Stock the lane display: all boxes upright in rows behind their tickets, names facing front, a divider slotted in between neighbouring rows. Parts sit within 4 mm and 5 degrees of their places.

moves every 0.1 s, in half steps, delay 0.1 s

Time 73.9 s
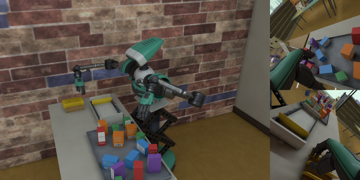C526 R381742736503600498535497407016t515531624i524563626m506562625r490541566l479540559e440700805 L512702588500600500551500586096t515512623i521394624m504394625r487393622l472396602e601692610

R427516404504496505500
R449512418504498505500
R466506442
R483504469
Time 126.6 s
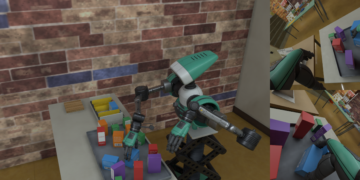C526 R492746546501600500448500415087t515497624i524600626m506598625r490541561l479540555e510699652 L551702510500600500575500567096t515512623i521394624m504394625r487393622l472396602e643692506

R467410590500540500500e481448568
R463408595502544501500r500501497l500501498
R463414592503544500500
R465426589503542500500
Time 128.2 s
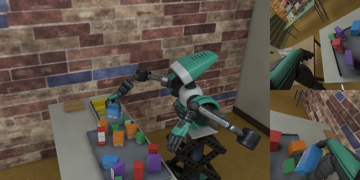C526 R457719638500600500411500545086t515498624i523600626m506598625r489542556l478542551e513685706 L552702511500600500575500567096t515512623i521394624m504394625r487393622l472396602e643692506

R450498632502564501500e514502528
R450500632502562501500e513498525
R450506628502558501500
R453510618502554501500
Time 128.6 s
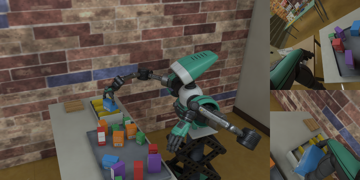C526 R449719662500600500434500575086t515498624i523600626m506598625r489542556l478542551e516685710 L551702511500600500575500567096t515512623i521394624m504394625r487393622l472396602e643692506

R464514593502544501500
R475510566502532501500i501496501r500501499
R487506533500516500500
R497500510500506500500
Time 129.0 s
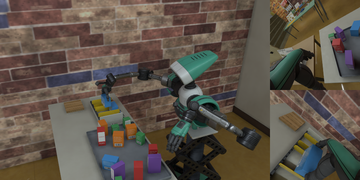C526 R441721682499600500461500592086t515498624i523600626m506598625r490543556l478542551e516687712 L551702511500600500575500567096t515512623i521394624m504394625r487393622l472396602e643692506

hold
hold
hold
hold
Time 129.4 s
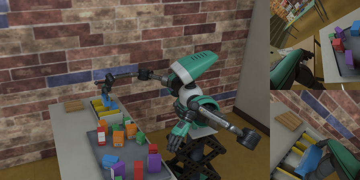C526 R441721683500600500464500593086t515498624i524600626m507598625r490543556l478542551e516687712 L551702511500600500575500567096t515512623i521394624m504394625r487393622l472396602e643692506

R503508500500500503500
R507518498499500504500
R507534500498500503500
R504546501
R504558501e506516509
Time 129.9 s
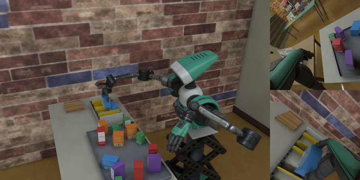C526 R442727683497600499464500593086t515498624i524600626m507598625r490543556l478542551e517690714 L551702511500600500575500567096t515512623i521394624m504394625r487393622l472396602e643692506

R506562502
R506556502
R504548501
R504538501
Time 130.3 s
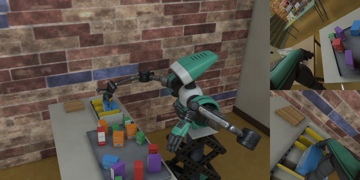C526 R442737683498600499464500593086t515498624i524600626m507598625r490543556l478542551e518692715 L551702511500600500575500567096t515512623i521394624m504394625r487393622l472396602e643692506

R504530501
R503518502
R502506501
hold
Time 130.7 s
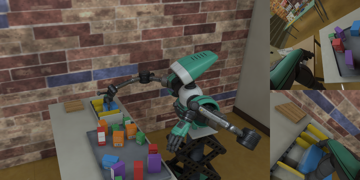C526 R443743683497600499464500593086t515498624i524600626m507598625r490543556l478542551e519695715 L552702510500600500575500567096t515512623i521394624m504394625r487393622l472396602e643692506

hold
Rt500513501i499497501m499491500
R502502501t500504500i500499500m500497500
Rt500499500i501500500m500501500
R502500501t500499500i500501500m500501500
R500490500t500499500m500502500
R500478500t500499500i500501500m500502500
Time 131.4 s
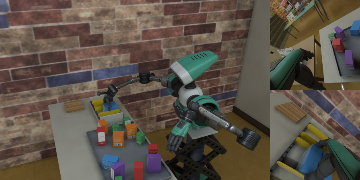C526 R443744683497600499464500593091t516495624i524603625m507600625r490543556l478542551e519695715 L551702511500600500575500567096t515512623i521394624m504394625r487393622l472396602e643692506

R501462498i500501500
R506452492t500499501i500501500
R526460472500498500500t500498500i500499500r500499502l500499501e502482501
R550474450500494500500i500497500r500498506l500500503e500486500
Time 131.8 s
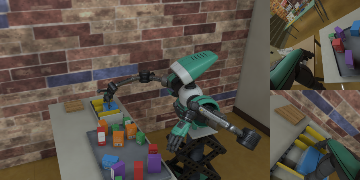C526 R444736682497600499464500593094t515493624i524603625m507601625r490543556l478542551e518692715 L551702511500600500575500567096t515512623i521394624m504394625r487393622l472396602e643692506

R574482426501492498500i500498500r500499505l500499503e500480500
R591488411500492497500r500499503l501498506e494462491
R599496402501492496500r500498504e488446476
R599506402501492496500e485442466
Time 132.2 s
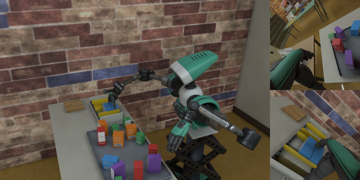C526 R459733667497600499459500591094t515492624i524601625m507602625r490541561l478539556e518685714 L551702511500600500575500567096t515512623i521394624m504394625r487393622l472396602e643692506

R597522405501492496500l500500502e482440454
R588532414501494496500r500500502e481444443
R569530432501496496500e484454445
R549522452500496497500r500501501e490464457
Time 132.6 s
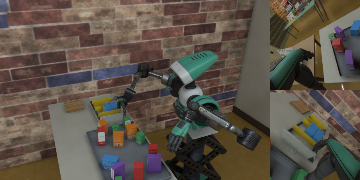C526 R476737650499600500454499589094t515492624i524601625m507602625r490539565l478539559e515677706 L552702511500600500575500567096t515512623i521394624m504394625r487393622l472396602e643692506

R528514476r500501501l501500500e495482476
hold
hold
hold
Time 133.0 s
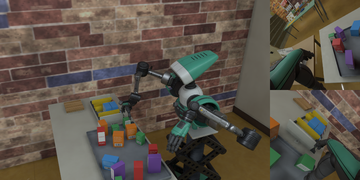C526 R482740643500600501453499588094t515492624i524601625m507602625r490540566l479539559e513672701 L551702510500600500575500567096t515512623i521394624m504394625r487393622l472396602e643691506

R501518496500504500500t500505500i500497500m500496500e495494486
R502538491501508498500t500510500i500491500m500491500e492494474
R500546493t499513500i500488500m500487500e491502476
R500538497500502500500t499513500i500488500m500487500
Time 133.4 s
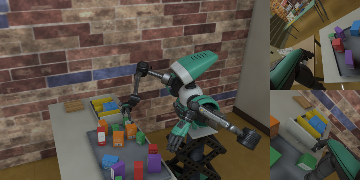C526 R483745642501600501456499590080t516500624i524594625m507595625r490540566l479539559e512672697 L552702511500600500575500567096t515512623i521394624m504394625r487393622l472396602e643692506

R500524503t500512500i500488500m500488500
Rt500507500i500495500m500495500
Rt500505500i500495500m500495500
Ri500499500m500499500
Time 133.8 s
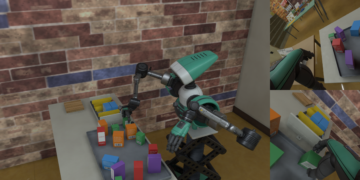C526 R483749643500600501456499590055t515512624i524582625m507583625r490540566l479539559e512673697 L551702511500600500575500567096t515512623i521394624m504394625r487393622l472396602e643692506

Rt500508500i499496500m500496500r500500498l500500498
Rt500503500i500495500m500496500r501500500l500500501
Rt500504500i500495500m500495500r500500501l500500501
Rt500503500i500495500m500495500r500500501
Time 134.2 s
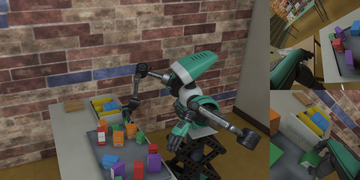C526 R483749642500600501456499590045t515518624i524578625m507579625r490540565l479539559e512673697 L551702510500600500575500567096t515512623i521394624m504394625r487393622l472396602e643692506

Ri500495500m500495500
Rt500503500i500495500m500496500
Rt500504500i500495500m500495500
Ri500494500m500496500
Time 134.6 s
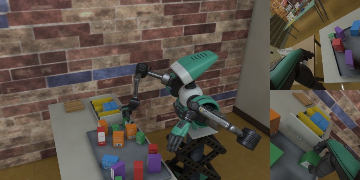C526 R482749642500600501456499590036t515521624i524572626m506572625r490540566l479539560e512673697 L551702511500600500575500567096t515512623i521394624m504394625r487393622l472396602e643692506

Rt500501500i500499500m499500500
Rt501507499i499497499m500498499r500500499l500500499
Rt501514497i499494498m500495498r500500497l500500497
R500492500t502518496i499491498m500493498l501500497
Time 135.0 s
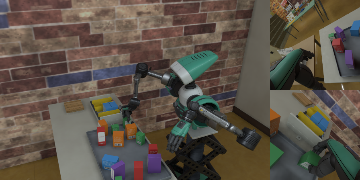C526 R482749642500600501456499590034t515521624i524570626m506571625r490540566l479539559e512673697 L551702511500600500575500567096t515512623i521394624m504394625r487393622l472396602e643692506

R499468502500498500500r500500497
R493438510500488500500t501517496i499490498m500492498r500500497l501501498
R482412524500464500500r500500497l501500498
R471404538498442499500r500500497l500500498e551460582
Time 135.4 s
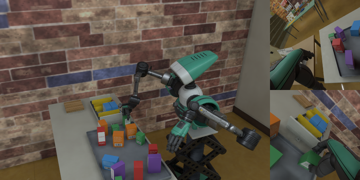C526 R481740644500600501451499587032t515523624i524570625m507570625r490540562l479540556e515669702 L551702510500600500575500567096t515512623i521394624m504394625r487393622l472396602e643692506

R467412547498428499500t502517496r500500497l500500498
R464432551500422500500
R464456551500420500500r500501498l500501498
R462474549500420500500
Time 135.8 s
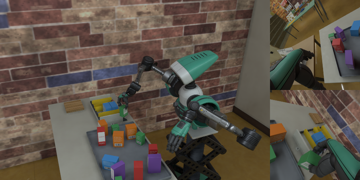C526 R475724653500600500415500552032t515523624i524570625m507570625r490540559l479540553e528668722 L552702511500600500575500567096t515512623i521394624m504394625r487393622l472396602e643692506

R462486549500420500500
R461488551500420500500r499501499l500501499e568544569
R462490549499422502500e558540552
R466490545499428502500e545534537
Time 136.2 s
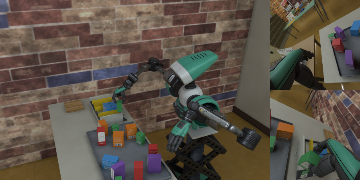C526 R468721662501600501400501506032t515523624i524570625m507570625r490541557l479541552e538675733 L551702511500600500575500567096t515512623i521394624m504394625r487393622l472396602e643692506

R473496535499444502500r500501499l500501499e529524522
R482500524500462500500
R492502511500482500500
R498500503
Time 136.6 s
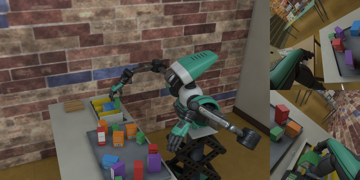C526 R462720670500600501407500464032t515523624i524570625m507570625r490542556l478542551e545680739 L551702511500600500575500567096t515512623i521394624m504394625r487393622l472396602e643692506

hold
hold
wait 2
R501500498
hold
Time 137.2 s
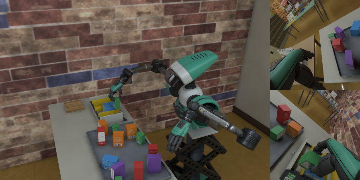C526 R462720670500600500407500463032t515523624i524570625m507570625r490542556l478542551e545680739 L551702511500600500575500567096t515512623i521394624m504394625r487393622l472396602e643692506

R503500500
hold
hold
R500506500499500502500
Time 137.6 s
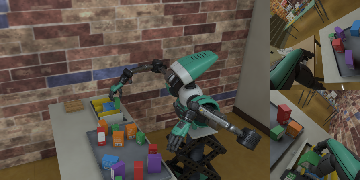C526 R462721670500600500407500463032t515523624i524570625m507570625r490542556l478542551e545680739 L551702511500600500575500567096t515512623i521394624m504394625r487393622l472396602e643692506

R503514500
R504532501
R503546500
R502560501
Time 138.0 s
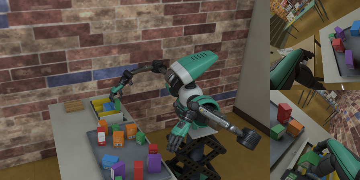C526 R463725670499600500407499463032t515523624i524570625m507570625r490542556l478542551e546681739 L551702511500600500575500567096t515512623i521394624m504394625r487393622l472396602e643692506

R503562500
R503558500
R504550501
R504542501
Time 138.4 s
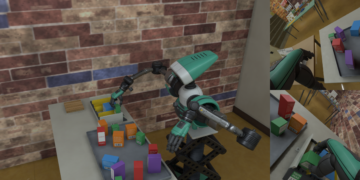C526 R463738670499600500407500464032t515523624i524570625m507570625r490542556l478542551e546685740 L551702511500600500575500567096t515512623i521394624m504394625r487393622l472396602e643692506

R504532501
R503518500
hold
R502504501
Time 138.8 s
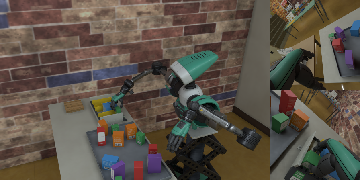C526 R464742670499600500407499464032t515523624i524569625m507570625r490542556l478542551e546686740 L552702511500600500575500567096t515512623i521394624m504394625r487393622l472396602e643692506

hold
Rt502513497i499493498m499494498r500501500
Rt501504499i500498499m500498499
R500502500t500499500i500501500m500501500r500499500
R500500500t500499500i500501500m500501500r500499500
R500498500t500498500i500502500m500502500
R500490500t500498500i500502500m500502500
R500478500t500495500i500507500m500506500r500500501l500499501
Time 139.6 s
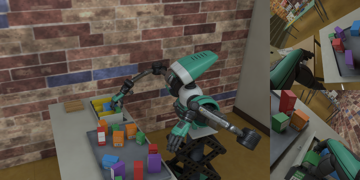C526 R464742670499600500407499464037t515520624i524572625m507572625r490542556l478542551e546686740 L551702511500600500575500567096t515512623i521394624m504394625r487393622l472396602e643692506

R500462497t500490500i500511500m500510500r500498503l501497503
R502454491500496500500t500490500i500511500m500511500r500499506l500499503
R503462467500486500500l501499505e487480488
R503476440500474500500r500500503l500499504e473472479
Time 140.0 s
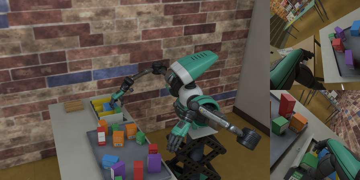C526 R464735669499600500408499462058t515510624i524583625m507583625r490540561l478540554e545684739 L551702511500600500575500567096t515512623i521394624m504394625r487393622l472396602e643691506

R507484408500462500500r500500502l500500503e453468467
R510490384501452498500r500500502l500500502e438470453
R510494372500446500500r500500502e430470440
R510500367500444500500r500500502e428474430
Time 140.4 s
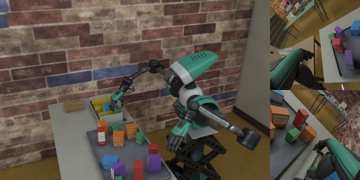C526 R465732652499600500419500441061t515509624i524585625m507585625r490540563l478540558e537679733 L552702511500600500575500567096t515512623i521394624m504394625r487393622l472396602e643692506

R510504367498444499500r500500502l501500501e430482424
R510502367498444499500e430490414
R510504367498444499500l500499501e435502408
R510506367499444502500e438516400
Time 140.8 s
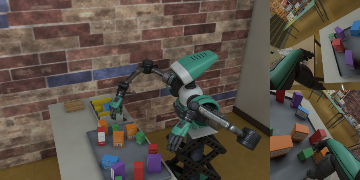C526 R467732626500600501448501415062t515508624i524585625m507585625r490540566l479540559e522674717 L551702511500600500575500567096t515512623i521394624m504394625r487393622l472396602e643691506

R510506372497446500500e444524395
R510508382497450500500e454526395
R507508408497462500500
R506506436499474502500
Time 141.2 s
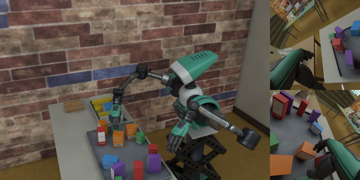C526 R469734597500600500487500401062t515508624i524585625m507585625r490540566l478539560e509679692 L551702511500600500575500567096t515512623i521394624m504394625r487393622l472396602e643692506

R504502468500486500500
hold
hold
R499500502
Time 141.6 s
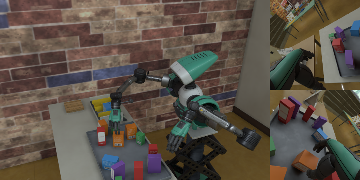C526 R470734591500600501496501400062t515508624i524585625m507585625r490540566l478539560e508681688 L551702510500600500575500567096t515512623i521394624m504394625r487393622l472396602e643692506

R499504502
R498520499
R501536498
R501544498
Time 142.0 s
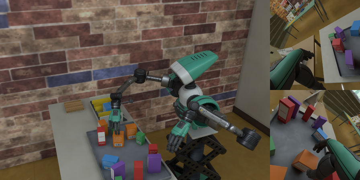C526 R469736591500600500496500400062t515508624i524585625m507585625r490540566l478539560e508681688 L551702511500600500575500567096t515512623i521394624m504394625r487393622l472396602e643692506

R500540500
R500524500
R502510501499500502500
Re500494500
